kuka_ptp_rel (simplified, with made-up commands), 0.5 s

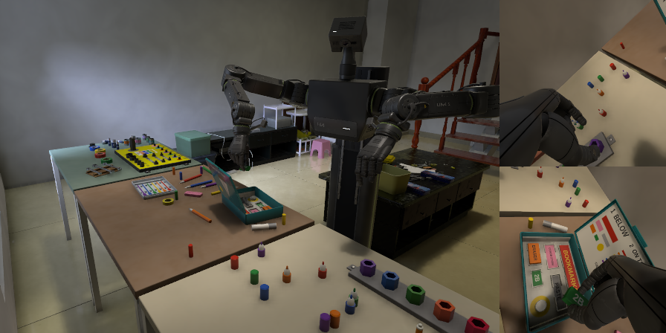R joints 113 44 -124 110 86 -48 48, 503 -145 137, -25 -1 -97, 91 34 -24, 7, tips 14 26 104, 14 54 105, 6 37 52, -9 36 47, -18 35 43. L joints 115 70 -113 105 81 -54 28, 550 330 217, 1 0 -100, -98 18 -1, 19, tips 12 -17 104, 13 -61 105, 5 -37 62, -8 -34 55, -18 -32 50. Torso joints 655. Base. Camera 1346 655 517, -70 -64 -31, -68 74 0

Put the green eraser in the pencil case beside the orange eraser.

R: PTP_REL {A1 -7.40, A2 -12.33, A3 0.62, A4 -5.06, A5 -7.31, A6 -7.35, A7 40.00}
R: GRIP(0.0)
R: SET_thumb({thumb_x -1.0, thumb_y -0.7, thumb_z 0.9})
L: PTP_REL {A1 0.10, A2 0.03, A3 0.03, A4 0.10, A5 0.00, A6 -0.12, A7 0.04}
L: GRIP(19.3)
